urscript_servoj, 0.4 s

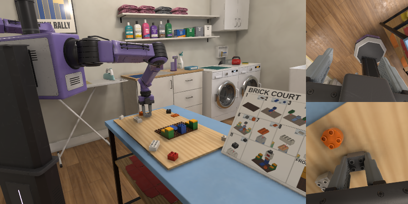R joints 86 55 63 89 68 70 -11, 507 -323 33, 0 0 -100, 46 -89 0, 31. L joints 153 49 36 102 -23 -102 65, 479 292 387, 0 0 -100, 0 -100 0, 94. Torso joints 816. Camera -642 -679 444, 93 25 -27, 24 -97 -6
servoj([1.4938, 0.9535, 1.0965, 1.5567, 1.1928, 1.2163, -0.1841]) # right
rq_move(172) # right
servoj([2.6635, 0.8587, 0.6359, 1.7868, -0.4057, -1.7777, 1.1272]) # left
rq_move(0) # left
set_torso([0.816])

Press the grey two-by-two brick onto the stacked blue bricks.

servoj([1.6176, 1.2216, 1.0340, 1.7683, 1.1266, 1.2766, -0.3248]) # right
rq_move(255) # right
servoj([2.6657, 0.8585, 0.6359, 1.7893, -0.4052, -1.7779, 1.1294]) # left
